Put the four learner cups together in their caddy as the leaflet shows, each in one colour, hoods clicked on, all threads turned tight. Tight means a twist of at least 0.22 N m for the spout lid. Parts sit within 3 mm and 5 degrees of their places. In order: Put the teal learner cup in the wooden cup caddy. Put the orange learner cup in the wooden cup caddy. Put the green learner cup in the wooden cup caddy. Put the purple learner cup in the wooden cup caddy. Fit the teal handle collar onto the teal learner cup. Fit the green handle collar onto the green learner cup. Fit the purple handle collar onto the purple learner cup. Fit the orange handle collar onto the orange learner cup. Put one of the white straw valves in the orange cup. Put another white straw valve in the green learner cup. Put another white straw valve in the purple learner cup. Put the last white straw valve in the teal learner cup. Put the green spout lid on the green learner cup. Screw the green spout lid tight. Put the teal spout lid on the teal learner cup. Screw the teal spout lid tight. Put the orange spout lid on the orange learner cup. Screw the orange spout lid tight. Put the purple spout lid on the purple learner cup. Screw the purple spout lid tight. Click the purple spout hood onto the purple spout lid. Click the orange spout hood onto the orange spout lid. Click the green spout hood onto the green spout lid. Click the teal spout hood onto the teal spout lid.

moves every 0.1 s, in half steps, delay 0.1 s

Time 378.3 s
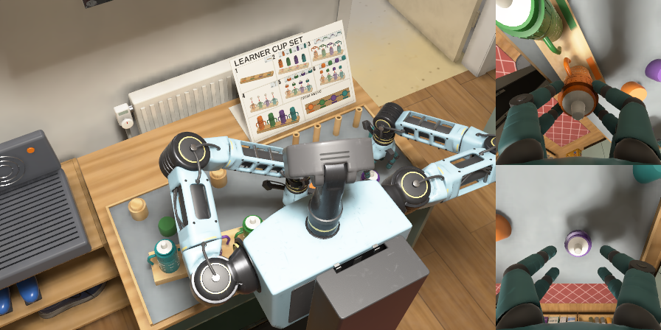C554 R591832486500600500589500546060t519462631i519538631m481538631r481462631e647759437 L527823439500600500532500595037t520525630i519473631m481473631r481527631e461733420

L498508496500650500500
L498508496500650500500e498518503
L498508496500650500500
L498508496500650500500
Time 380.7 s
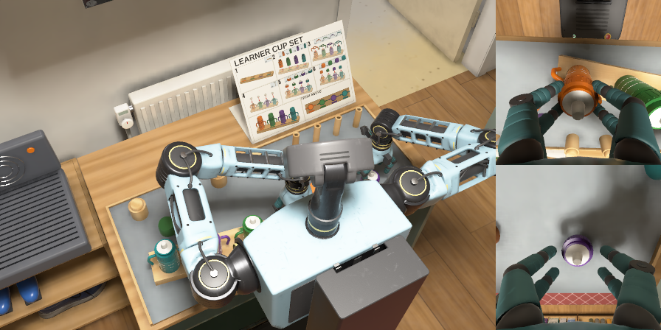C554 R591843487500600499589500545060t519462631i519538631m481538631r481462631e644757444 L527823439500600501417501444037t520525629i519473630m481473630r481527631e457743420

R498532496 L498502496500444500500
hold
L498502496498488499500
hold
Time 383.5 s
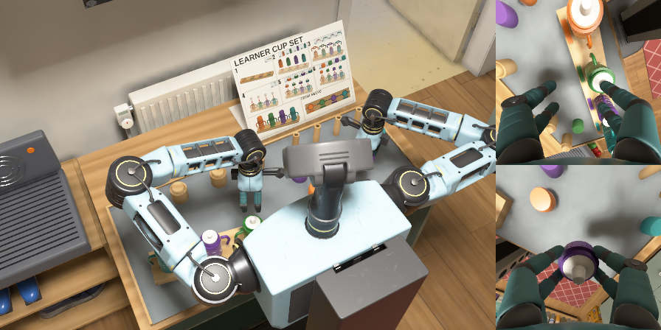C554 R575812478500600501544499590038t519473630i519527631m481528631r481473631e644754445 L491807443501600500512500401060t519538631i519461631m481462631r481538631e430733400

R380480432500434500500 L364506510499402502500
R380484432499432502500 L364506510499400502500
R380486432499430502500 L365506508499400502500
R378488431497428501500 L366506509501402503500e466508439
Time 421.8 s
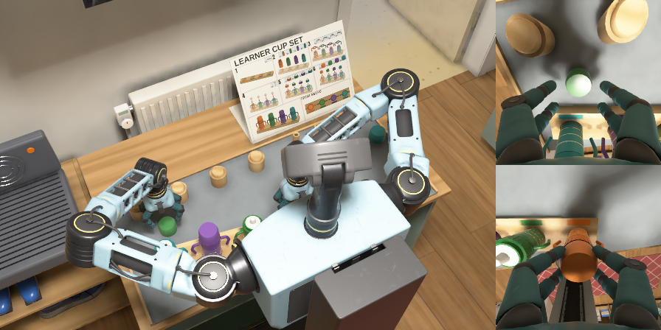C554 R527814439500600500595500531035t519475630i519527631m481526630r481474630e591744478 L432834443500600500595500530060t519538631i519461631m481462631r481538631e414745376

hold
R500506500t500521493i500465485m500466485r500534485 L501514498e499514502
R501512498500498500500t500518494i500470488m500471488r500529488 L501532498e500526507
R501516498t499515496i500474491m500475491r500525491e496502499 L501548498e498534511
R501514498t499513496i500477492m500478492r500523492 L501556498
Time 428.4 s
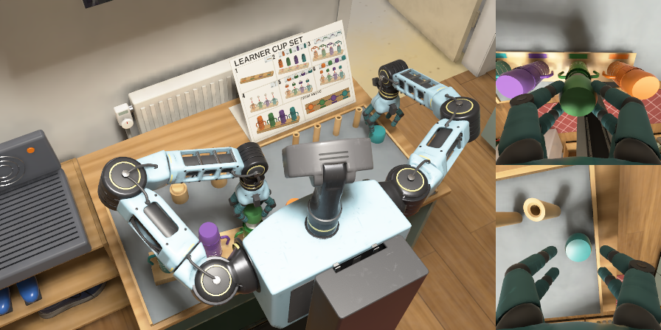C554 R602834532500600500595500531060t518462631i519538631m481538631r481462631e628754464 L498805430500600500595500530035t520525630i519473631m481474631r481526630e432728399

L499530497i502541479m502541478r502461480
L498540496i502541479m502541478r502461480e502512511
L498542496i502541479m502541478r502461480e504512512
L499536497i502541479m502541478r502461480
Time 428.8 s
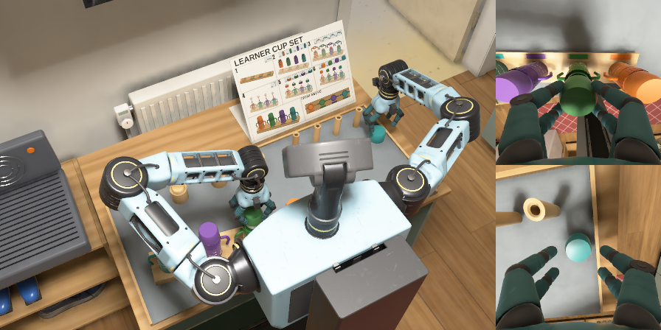C554 R602834532500600500595500531060t518462631i519538631m481538631r481462631e628754464 L498809430500600499595501530035t520525630i519473631m481474631r481526630e432729400

L501532496i502541479m502541478r502461480
L501528496i502541479m502541478r502461480
L499526497i502541479m502541478r502461480
L499524497i502541479m502541478r502461480
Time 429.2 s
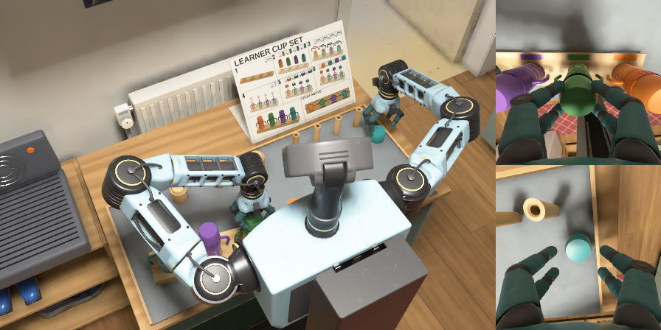C554 R602834532500600500595500531060t518462631i519538631m481538631r481462631e628754464 L498816430499600499595501530035t520525630i519473631m481474631r481526630e433732402

L499524497i502541479m502541478r502461480
R498498499 L498524499t499474489i500540479m500540479
hold
L498512496
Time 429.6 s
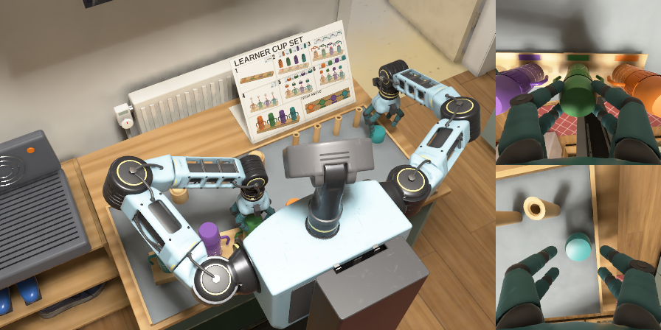C554 R602834531500600500595500531060t518462631i519538631m481538631r481462631e627754464 L498816430499600500595501530035t520524630i519473630m481474630r481525630e433732402

L498502496
L498490496
L498482496
L499480497
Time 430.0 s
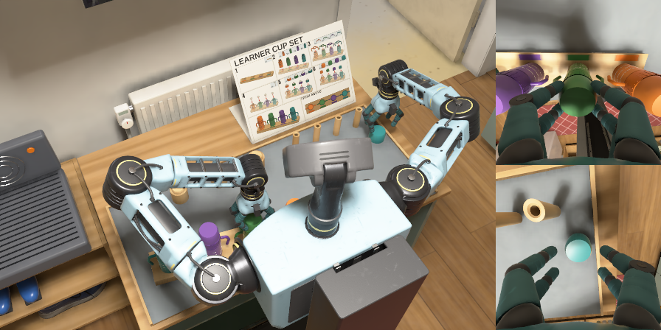C554 R602834532500600500595500531060t518462631i519538631m481538631r481462631e627754464 L498816430500600499595501530035t520524630i519473630m481473630r481525630e433732402

hold
hold
hold
hold
hold
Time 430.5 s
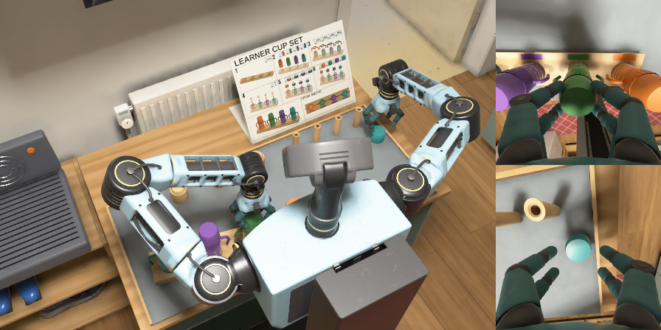C554 R602834532500600500595500531060t518462631i519538631m481538631r481462631e628754464 L498814430500600500595500530035t520524630i519473630m481473630r481525630e432731401

hold
R499514497 L499506497501502498500t499477491i500538482m500538482r500464482
R499530497 L499512497t499482494i500531488m500531488r500470488
R499548497 L499516497500504500500t499485495i500527490m500527490r500475490
R499554497 L499514497500502500500t499487496i500523492m500524492r500478492
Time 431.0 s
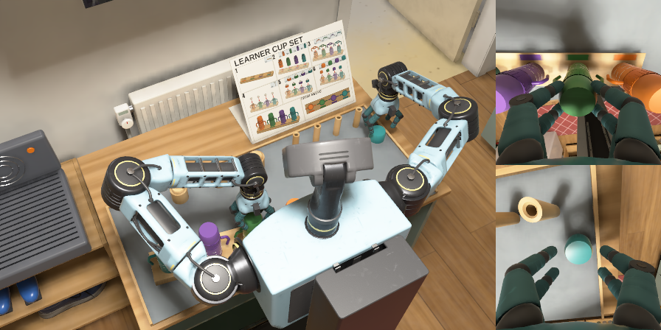C554 R602838532500600500595500531060t518462631i519538631m481538631r481462631e626755465 L498815430500600500596500529036t520525630i519473630m481473631r481526630e432732402

R501552498 L499510497t499488497i500521494m500521494r500480494
R499542497 L499504497t499489498i500519495m500519495r500481495
R499524497 Lt499490498i500518495m500518495r500483495
Lt499490498i500516496m500517496
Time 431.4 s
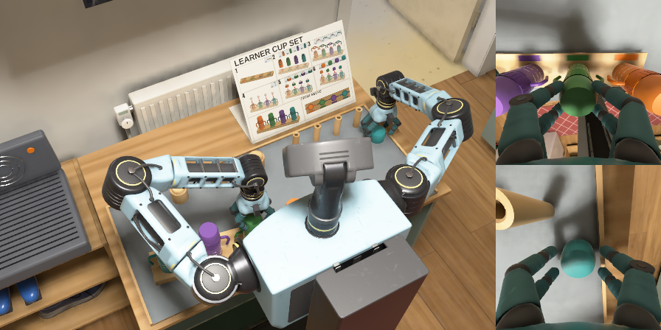C554 R602846532500600499595500531060t518462631i519538631m481538631r481462631e624757466 L498816430500600500596500528037t520526630i519472630m481473631r481527631e432732402

Lt499490498m500516496r500484496
Lt499491498i500515496m500515496
Lr500485496
hold
Rt500512500i500488501m500488501r500512501 Lt500495499i500507498m500508498r500492498
Lt501500500i500501500m500501500r500499500
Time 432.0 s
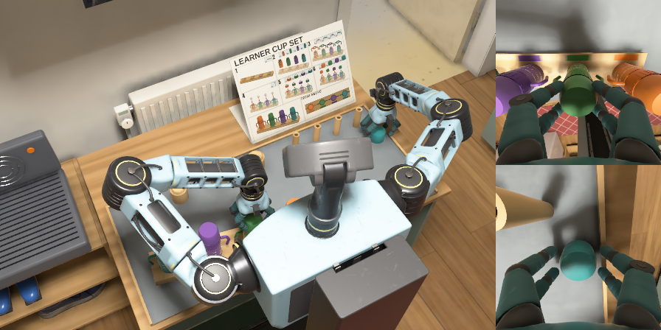C554 R602846532500600500595500531056t518465631i519536631m481537631r481463631e624758466 L498816430500600500596500528038t519526630i519472630m481473631r481527631e432732402

Rt500512499i500488500m500488500r500512500 Lt500502500i500498500m500498500r500502500
R499498497t500506500i500493500m500489500r500511500 Lt500504500i500496500m500496500r500504500
Rt500506499i500491498m500492498r500508498 Lt499510500i500491500m500490500r500510500
Rt500517495i500473491m500475492r500525492 Lt499512500i500490500m500489500r500511500
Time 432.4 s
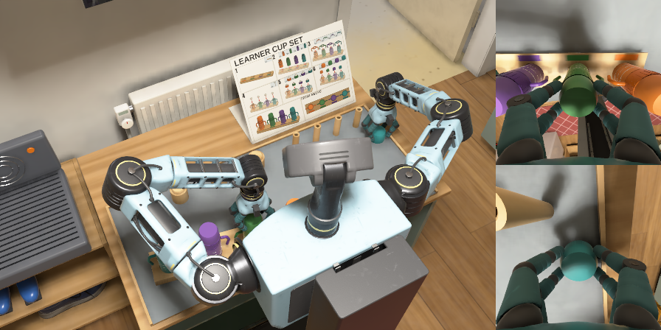C554 R602846532500600500595500531039t518473632i519529632m481529632r481472632e624758466 L498817430500600500596500528047t520531630i519468630m481468631r481531631e432733402

Rt500527489i500459480m500460481r500539481 Lt499508500i500493500m500493500r500508500
Rt500530487i500456476m500456477r500543477 Li500498500r500503500
Rt500528487m500457477 Lt500500501
hold
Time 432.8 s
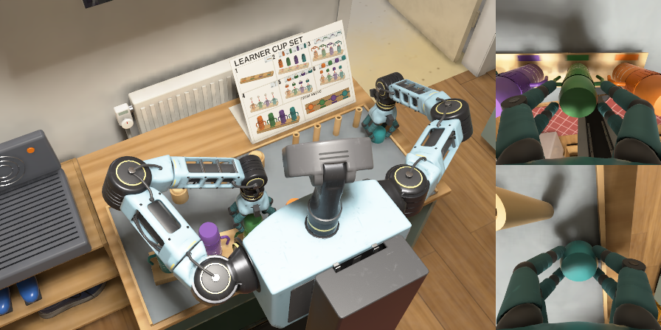C554 R602846532500600500595500531035t519476630i519527631m481527631r481474631e624758466 L498817430500600500596500528061t519539630i519461630m481462631r481538631e432733402

R498488496 L499490497
R494472494 L499476497
R481452485 L491454496
R458436469 L476434496
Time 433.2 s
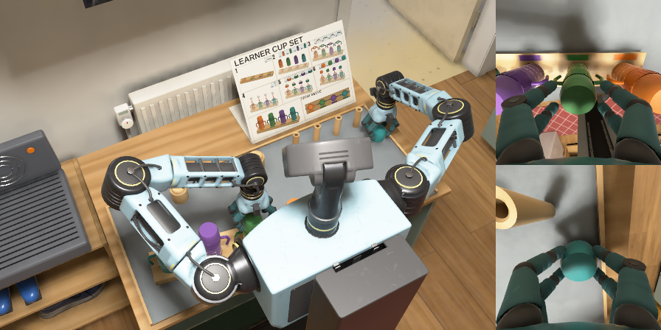C554 R601843531500600500595500531035t519476630i519527631m481527631r481474631e626757465 L498813430500600500596500528060t519538631i519462631m481462631r481538631e432731401

R435432454 L451428491e465470441
R414436438 L421434486
R399448428 L396448479
R391458422 L382462474
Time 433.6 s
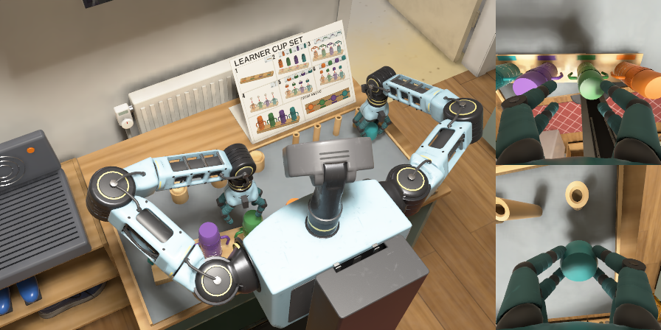C554 R590833524500600501595499531035t519476630i519527631m481527631r481474631e629754462 L489803429500600500596500529060t519538631i519462631m481462631r481538631e427728392

R387466420 L378474467
R386470419499500502500 L378482459
R386472419 L379488451
R386474419499502502500 L382490443
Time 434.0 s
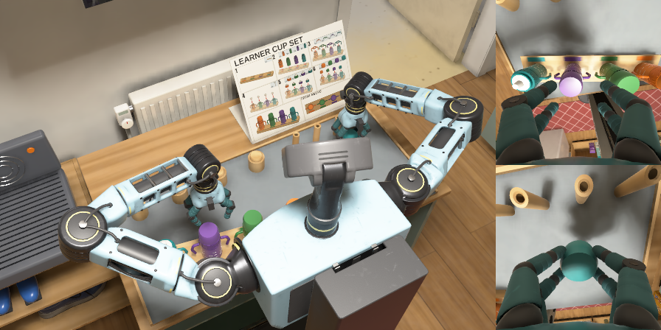C554 R569827509500600501595499531035t519476630i519527631m481527631r481474631e628752464 L466798422501600501596499528060t519538631i519462631m481461631r481538631e414734365

R386474419e452482533 L385490435
R386474419e444478537 L389490428
R387474420 L395492423
R389474418 L402492420
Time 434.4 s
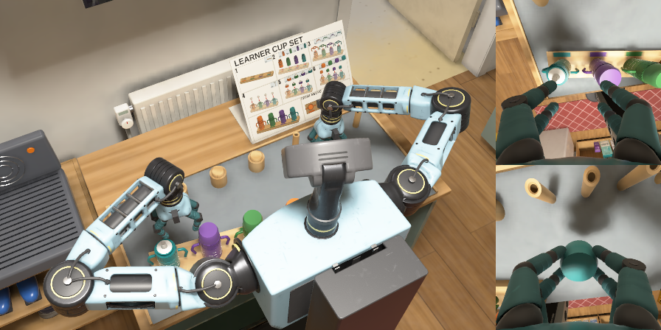C554 R551823497500600501595499530035t519476630i519527631m481527631r481474631e622750468 L449796413501600501596499528060t519538631i519462631m481461631r481538631e412742347

R389474418 L412492422
R389474418t499526489i501457476 L427492430498498503500
R389474421 L443494441
R389476421e396484527 L459496453
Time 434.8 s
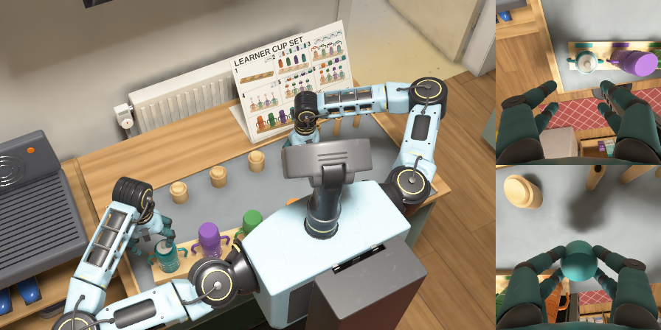C554 R530818482501600501595499530035t519476630i519527631m481527631r481474631e604747476 L433795399501600501596499529060t519538631i519462631m481461631r481538631e418756325

R389474421499502502500e388480519 L473498468e516528477
R389474421 Le507518490
R389474421
R389474421
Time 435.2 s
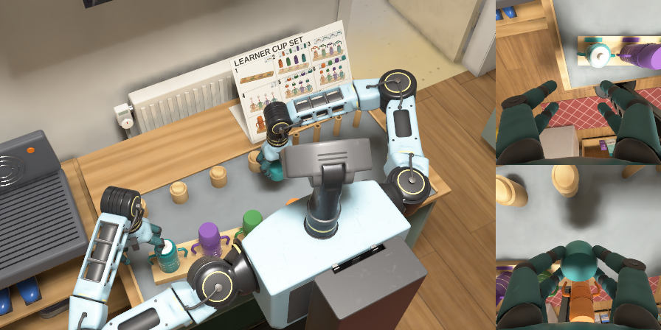C554 R513814470501600501596499530035t519476630i519527631m481527631r481474631e590745478 L429795395500600500596500529060t519538631i519462631m481461631r481538631e420759322

R389474421 L501498498
R389474421
R389474421
R391474422
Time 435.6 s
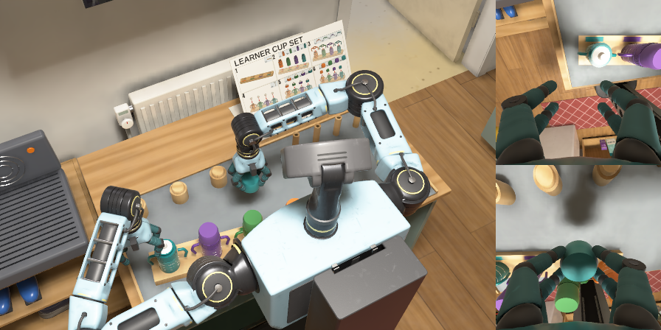C554 R491809455501600501596499530035t519476630i519527631m481527631r481474631e563743475 L429795395500600500596500529060t519538631i519462631m481461631r481538631e420759322

R392474421
R392474423
R399474428i501457476m501457476r501541477
R411478436
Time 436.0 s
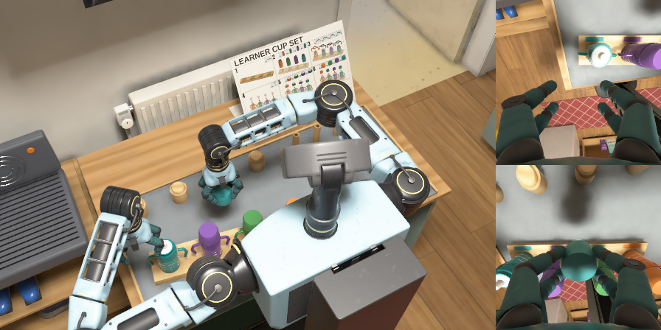C554 R472805442501600500596499530035t519476630i519527631m481527631r481474631e544743465 L429795395500600500596500529060t519538631i519462631m481461631r481538631e420759322

R429482448501502503500
R446486462
R465490477
hold
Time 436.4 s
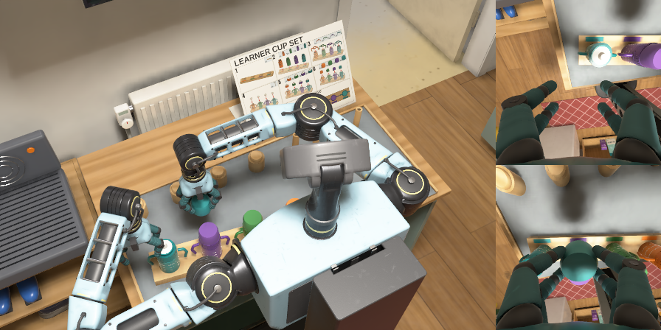C554 R462803435501600500596499529035t519476630i519527631m481527631r481474631e535743458 L429795395500600500596500529060t519538631i519462631m481461631r481538631e420759322

hold
Ri501457476m501457476r501541477
Ri501457476m501457476r501541477
Ri501457476m501457476r501541477
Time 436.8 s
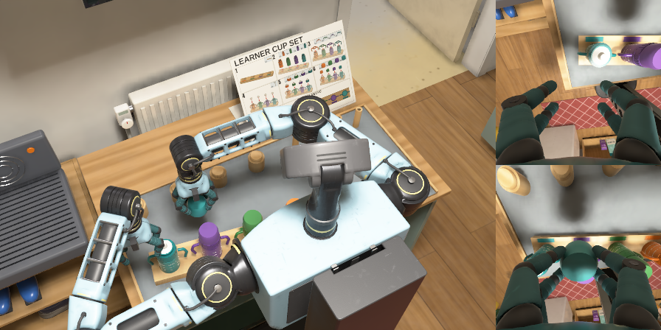C554 R460802434500600500596500529035t519476630i519527631m481527631r481474631e534743456 L429795395500600500596500529060t519538631i519462631m481461631r481538631e420759322

Ri501457476m501457476r501541477
Ri501457476m501457476r501541477
R504500501t499526490i501457476m501457476r501541478
R507500500i501457476m501457476r501541478 L506498499
Ri501457476m501457476r501541478
Ri501457476m501457476r501541477
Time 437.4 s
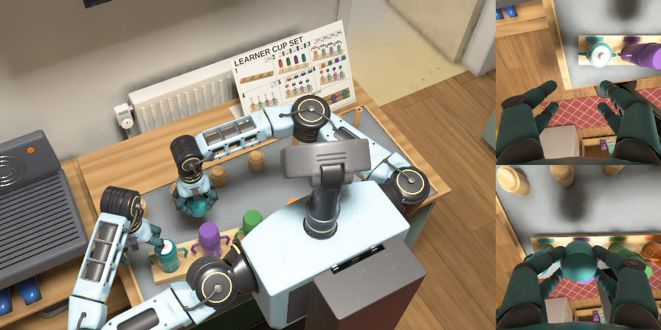C554 R460802434500600500596500529035t519476630i519527631m481527631r481474631e534743456 L429795395500600500596500529060t519538631i519462631m481461631r481538631e420759322

Ri501457476m501457476r501541477 L503498499
Ri501457476m501457476r501541477
Ri501457476m501457476r501541477
Ri501457476m501457476r501541477
Ri501457476m501457476r501541478 B498507500
Ri501457476m501457476r501541478 B493519500
Ri501457476m501457476r501541478 B489532500
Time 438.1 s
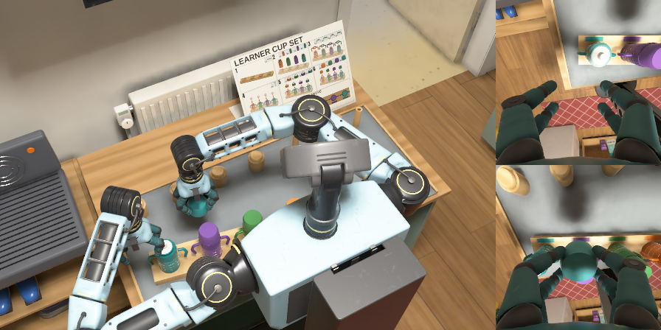C554 R460802434500600500596500529035t519476630i519527631m481527631r481474631e533743455 L429794395500600500596500529060t519538631i519462631m481461631r481538631e419759321

Ri501457476m501457476r501541478 B486541500
Ri501457476m501457476r502541478 B484545500
Ri501457476m501457476r502541478 B484544499
Ri502457476m502457476r502541478 B487537499
